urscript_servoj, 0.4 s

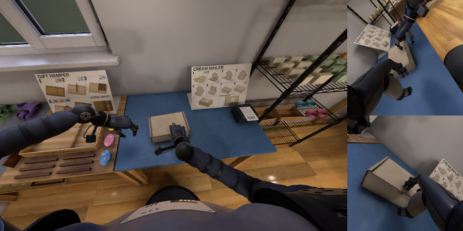R joints 10 20 -55 120 -23 -76 55, 439 -34 78, 28 3 -96, 95 8 29, 57, tips 15 11 124, 23 83 125, 6 83 125, -10 41 67, -21 39 60. L joints 66 66 -86 114 96 -46 -38, 433 198 138, 0 0 -100, -25 97 0, 33, tips 15 -22 124, 24 -71 125, 6 -71 125, -10 -40 66, -22 -39 59. Torso joints 724. Base. Head -5 52. Camera 125 -7 669, 61 -5 -79, -9 -100 0
servoj([0.1706, 0.3516, -0.9518, 2.0989, -0.4000, -1.3286, 0.9536]) # right
rq_move(103) # right
set_thumb([0.015, 0.011, 0.124]) # right
set_index([0.023, 0.083, 0.125]) # right
set_middle([0.006, 0.083, 0.125]) # right
set_ring([-0.010, 0.041, 0.067]) # right
set_little([-0.021, 0.039, 0.060]) # right
servoj([1.1564, 1.1518, -1.5038, 1.9821, 1.6787, -0.8000, -0.6572]) # left
rq_move(166) # left
set_thumb([0.015, -0.022, 0.124]) # left
set_index([0.024, -0.071, 0.125]) # left
set_middle([0.006, -0.071, 0.125]) # left
set_ring([-0.010, -0.040, 0.066]) # left
set_little([-0.022, -0.039, 0.059]) # left
set_torso([0.724])
set_base([0.000, 0.000, 0.0000])
set_head([-0.0879, 0.9089])

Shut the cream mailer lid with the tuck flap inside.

servoj([0.0115, 0.2184, -0.7625, 2.1209, -0.4317, -1.2653, 0.7304]) # right
rq_move(139) # right
set_thumb([0.015, 0.019, 0.124]) # right
set_index([0.023, 0.074, 0.125]) # right
set_middle([0.006, 0.071, 0.125]) # right
servoj([1.1554, 1.1501, -1.5045, 1.9802, 1.6774, -0.7990, -0.6575]) # left
rq_move(165) # left
set_thumb([0.015, -0.023, 0.124]) # left
set_ring([-0.009, -0.040, 0.066]) # left
set_little([-0.021, -0.039, 0.060]) # left
